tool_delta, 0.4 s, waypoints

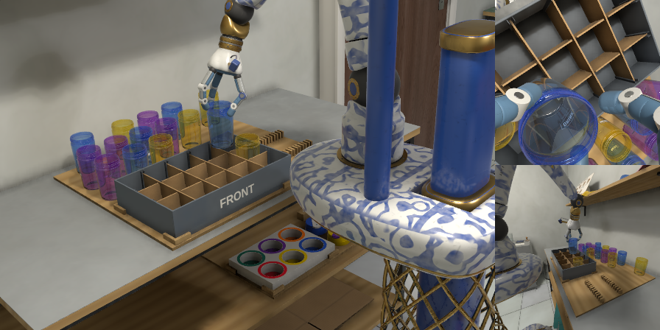R -114 559 1519, -30 91 -28, -93 -21 31, 61, tips 0 -42 146, 25 14 144, -37 23 147. Base. Camera 803, -2 43 90, 100 5 0

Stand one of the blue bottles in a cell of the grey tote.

R586453557511507473485t500511498i501500500m510487497 B500500500
